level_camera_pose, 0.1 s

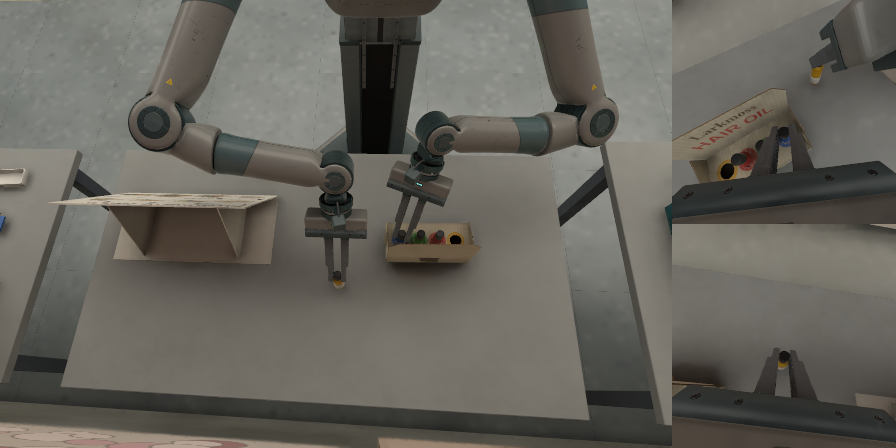R -55 923 243, -4 82 -58, -100 0 6, 18. L 98 922 340, -22 84 -50, -91 0 41, 18. Base. Camera 1858, -6 93 37, 100 6 0
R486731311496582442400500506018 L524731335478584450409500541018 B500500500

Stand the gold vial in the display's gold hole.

R486731311496581442400500506012 L524731335478584450409500541031
